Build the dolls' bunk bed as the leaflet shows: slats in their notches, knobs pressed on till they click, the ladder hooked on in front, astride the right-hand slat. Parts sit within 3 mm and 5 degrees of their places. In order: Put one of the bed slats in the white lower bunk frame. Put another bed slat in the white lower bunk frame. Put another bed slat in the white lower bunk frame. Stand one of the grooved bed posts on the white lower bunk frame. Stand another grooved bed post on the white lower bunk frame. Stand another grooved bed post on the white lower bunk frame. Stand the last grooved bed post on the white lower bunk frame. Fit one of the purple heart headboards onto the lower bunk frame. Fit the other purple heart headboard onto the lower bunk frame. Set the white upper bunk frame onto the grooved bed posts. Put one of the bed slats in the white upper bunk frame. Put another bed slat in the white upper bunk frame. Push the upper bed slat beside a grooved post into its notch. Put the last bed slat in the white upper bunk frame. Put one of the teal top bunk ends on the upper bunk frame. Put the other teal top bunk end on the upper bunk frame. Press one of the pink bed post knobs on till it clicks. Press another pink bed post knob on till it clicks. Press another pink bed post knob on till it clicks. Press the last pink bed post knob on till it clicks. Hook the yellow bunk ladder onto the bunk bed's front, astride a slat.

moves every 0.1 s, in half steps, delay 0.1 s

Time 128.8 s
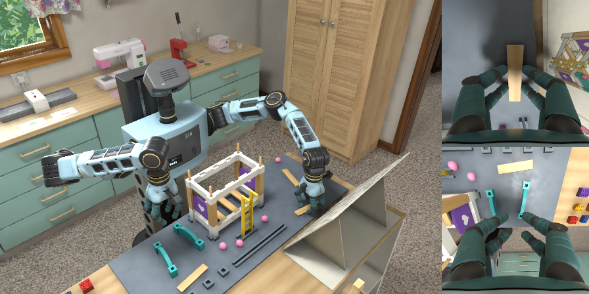C535 R452682427500600500424500435020t519482631i519518631m481518631r481482631e380648440 L571726475500600500549500413020t519517632i519481632m481481631r481517632e549660548

Lt500494497i500511496m500510496r500490496
Lt500487494i500520491m500520492r500480491
Lt500483492i500526487m500526488r500474487
Lt500489496i500519492m500517493r500481492
Lt500492497i500515494m500514494r500485493
Lt500491496i500516493m500515493r500483492
Lt500490496i500517492m500517492r500482491
Lt500489495i500518491m500518491r500481490
Lt500488495i500520491m500519491r500480490
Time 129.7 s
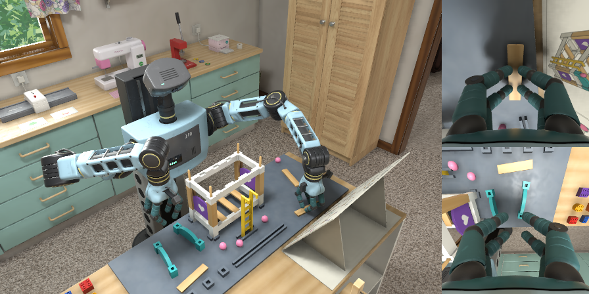C535 R452682427500600500424500435020t519482631i519518631m481518631r481482631e380648440 L570725475500600500549500413007t519511629i519488629m481488629r481511629e549660548

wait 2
L500492500
L498474500498502500500
L488442492498508500500
L473410479496516498500
L441388458494530498500
L412376440492546498500
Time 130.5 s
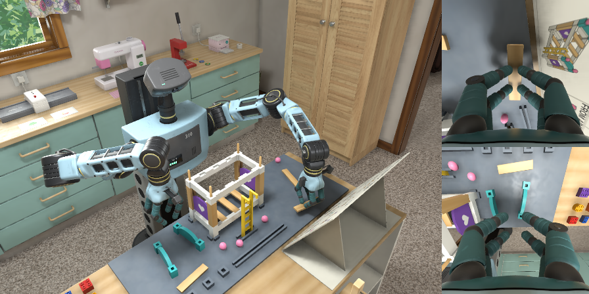C535 R452682427500600500424500435020t519482631i519518631m481518631r481482631e380648440 L568716473500600499545499410007t519511629i519488630m481488629r481511629e548658548

L386372435490562500500
L374370440488570500500e449452463
L369370458488574502500
L371370476488576504500
L374370501488576506500
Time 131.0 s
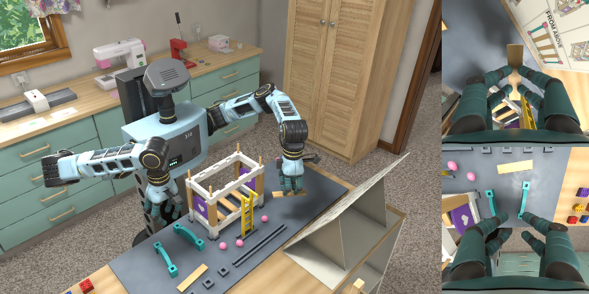C535 R452682426500600500424500435020t519482631i519518631m481518631r481482631e380648440 L546691461499600492504492400007t519511629i519488630m481488629r481511629e539648542

L379376523488576506500
L385392549488576508500
L388416571490576508500
L393446593492576510500e520484567
L401474607494574510500e532496575
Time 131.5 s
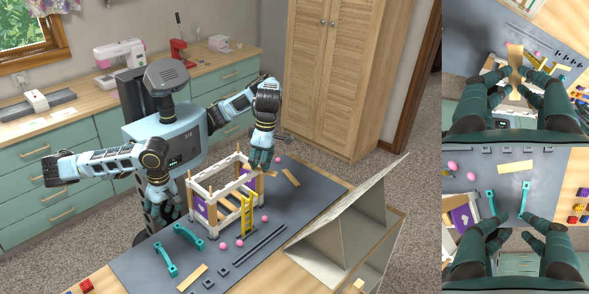C535 R452682426500600500424500435020t519482631i519518631m481518631r481482631e380648440 L522669467490599487454484413007t519511629i519488630m481488629r481511629e535641546

L419506606494562510500e540510575
L439534592496548510500e540520565
L464552563500530508500
L481556535
L492542516
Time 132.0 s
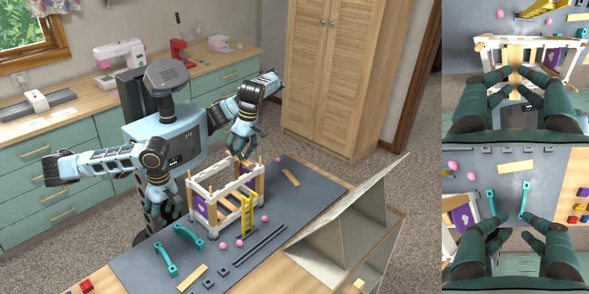C535 R452682427500600500424500435020t519482631i519518631m481518631r481482631e380648440 L508672485481597488427478435007t519511629i519488630m481488629r481511629e542642559

hold
L498508504500502500500
hold
hold
hold
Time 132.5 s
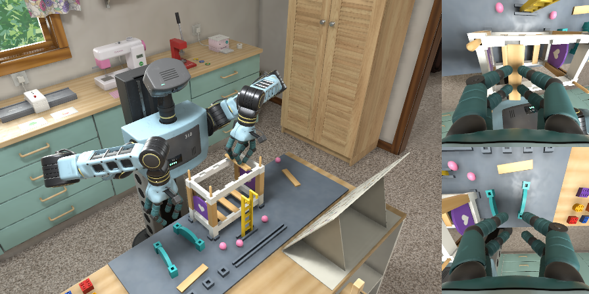C535 R452682427500600500424500435020t519482631i519518631m481518631r481482631e380648440 L508677486480597489426478437007t519511629i519488630m481488629r481511629e544644561

hold
L500502502
L502504500504500496500
L502508500
L502510500504500496500
L502508500
L504506498500500498500
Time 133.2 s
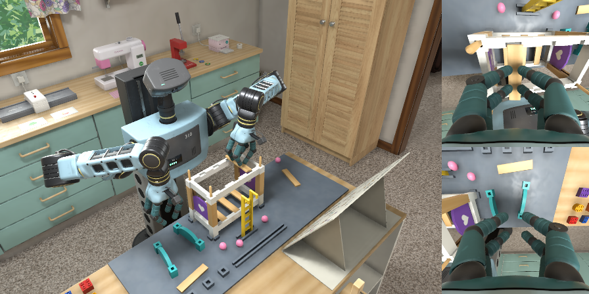C535 R452682426500600500424500435020t519482631i519518631m481518631r481482631e380648440 L508678485482598491426480436007t519511629i519488630m481488629r481511629e543644560

L504504498496500496500
L500506500492498494500
L498504504490498492500
L498504508
L500502506500500492500
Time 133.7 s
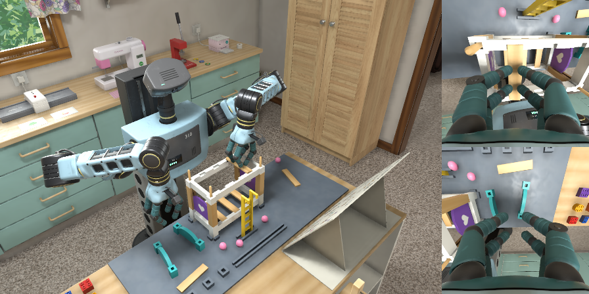C535 R452682427500600500424500435020t519482631i519518631m481518631r481482631e380648440 L508679485485598488425481436007t519511629i519488630m481488629r481511629e544644560

L498502502510500486500
L496504500519500479500
L492508498523500473500
L492510498521500475500
L494512498516500482500
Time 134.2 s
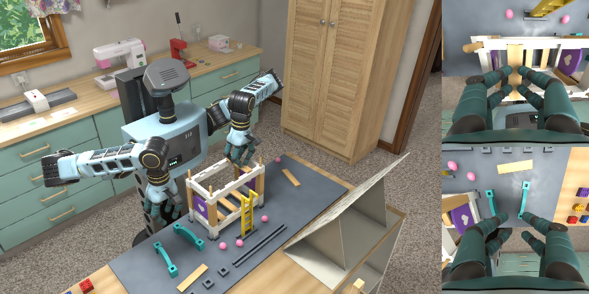C535 R452682427500600500424500435020t519482631i519518631m481518631r481482631e380648440 L508679485497600496424495435007t519511629i519488630m481488630r481511629e540641557

L498512500510500490500
L504500504500500502500i500522489m500509495
L506500506498500502500
hold
hold
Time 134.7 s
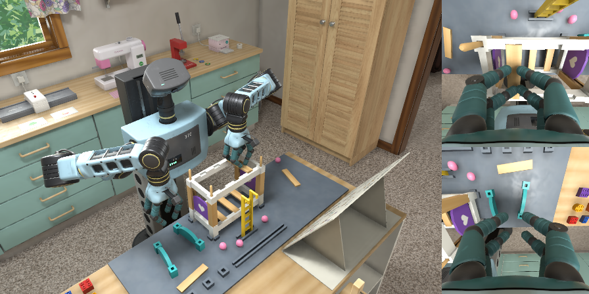C535 R452682426500600500424500435020t519482631i519518631m481518631r481482631e380648440 L508679485502600499424501435007t519509628i519486630m481498625r481509629e538639554

hold
hold
L506498506490500516500
L508494510477500529500
L510492508481502533500
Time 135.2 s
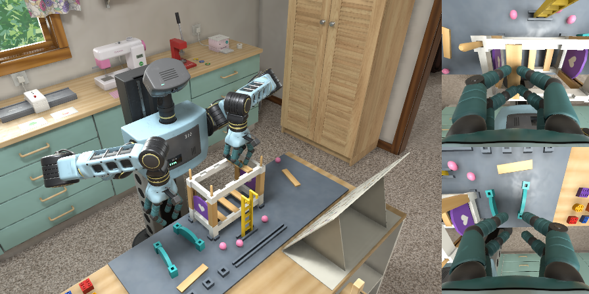C535 R452682426500600500424500435020t519482631i519518631m481518631r481482631e380648440 L508679485498600497424497435007t518509628i519486631m481498625r481509629e538639554

L508490504491502528500
L502488502502502516500
L496486502504502508500
L496486504
L496486504
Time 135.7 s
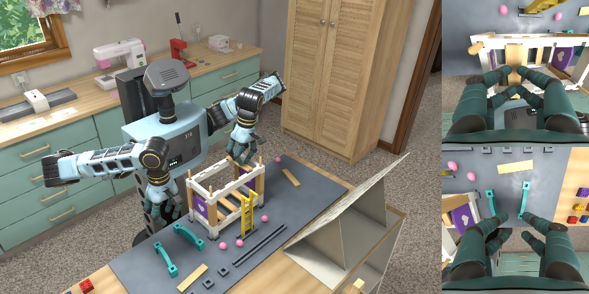C535 R452682426500600500424500435020t519482631i519518631m481518631r481482631e380648440 L509677485484598492425482436007t519510629i519487630m481496626r481507628e543644559

L498490504
hold
hold
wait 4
L498496504498500496500
L494494504496500488500
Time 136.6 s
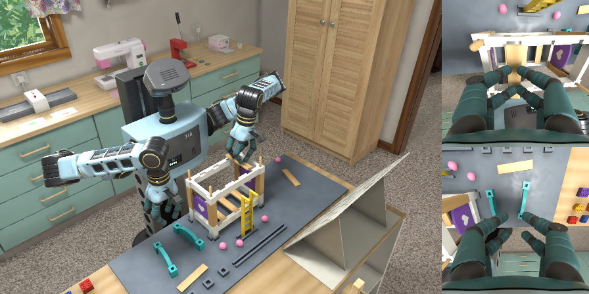C535 R452682427500600500424500435020t519482631i519518631m481518631r481482631e380648440 L508676486483598492425482436007t519510629i519487630m481496626r481507628e543643559

L490492506494500484500
L492496506496500486500
L496502504
L500508502
L500510502
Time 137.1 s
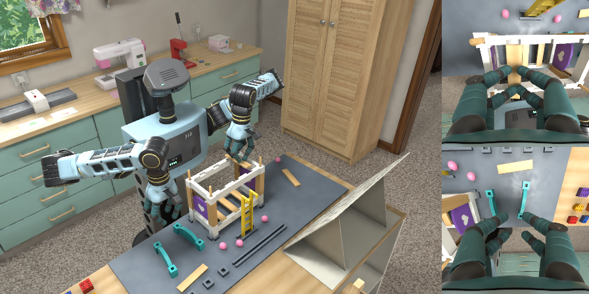C535 R452682427500600500424500435020t519482631i519518631m481518631r481482631e380648440 L507675486491599490424487437007t519510629i519487630m481496626r481507628e542641559

L502508500
L502506498
L502506498494500496500
L498506502490498494500
L498506506
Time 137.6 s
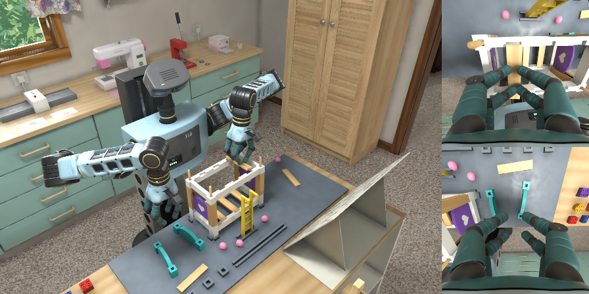C535 R452682426500600500424500435020t519482631i519518631m481518631r481482631e380648440 L508677485492599489424487437007t519510629i519487630m481496626r481507628e542642559

L498504508496498494500
L498504506506500488500e486484492
L496506502515500480500t500488495i500521489m500512494r500482490
L492506498521500475500i500515492r500481490
L490508496521500473500t500503504i500497504m500494505r500501503
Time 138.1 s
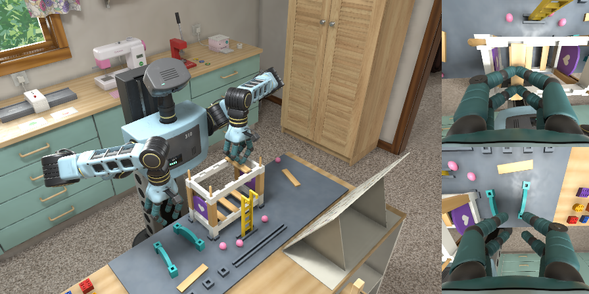C535 R452682427500600500424500435020t519482631i519518631m481518631r481482631e380648440 L507678486500600491423494436000t519506627i519495627m481496626r481507628e541640559

L494506496517500480500t500503504m500495505r500501503
L500500502500500500500t500501503i500499503r500501503
L504500504494500508500t500497501i500503501m500501502r500500503
Lt500496500m500502501r500500502
Li500503500m500504501
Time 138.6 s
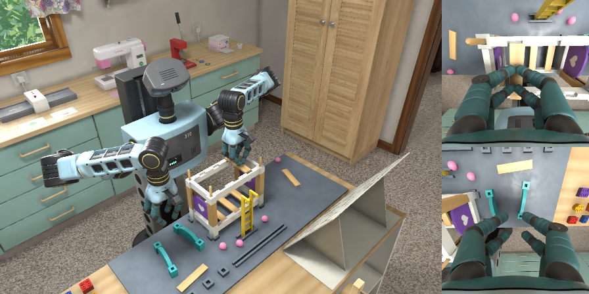C535 R452682426500600500424500435020t519482631i519518631m481518631r481482631e380648440 L507678486506600496423502436000t519507632i519493631m481492631r481505630e537638555

Lt500495498i500506497m500505498r500496498
Lt500490495i500514493m500512494r500487494
L510500508t500496497i500509495m500507496r500493496
L522494517500504500500t500511500i500492500m500491500r500510500
L549486531500508500500t500520501i500476501m500476501r500526501
L575478548500514502500t500523501i500472501m500474501r500528501
